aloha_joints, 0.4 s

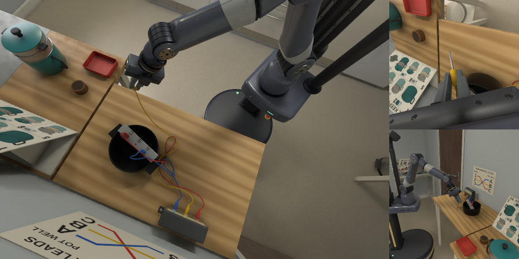R joints 34 36 73 -4 39 -78, 564 -357 195, 41 -34 -85, -60 59 -53, 13. Torso joints 498. Base. Camera 696 -11 751, -27 -14 -95, -67 74 7
[0.600, 0.634, 1.272, -0.074, 0.677, -1.363, 0.12, 0.498, 0.000, 0.000, 0.000]

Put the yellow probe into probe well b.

[0.579, 0.664, 1.185, 0.378, 0.773, -1.286, 0.00, 0.498, 0.000, 0.000, 0.000]
